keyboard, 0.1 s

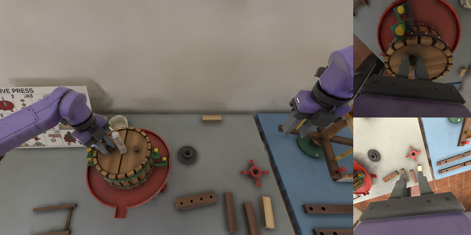R 330 393 264, 0 100 0, 98 0 -18, 32. L -245 537 285, 22 97 -12, 49 0 87, 19. Base. Head 0 52. Camera 754, 0 79 62, 100 0 0

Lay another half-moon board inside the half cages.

L> f1 x19
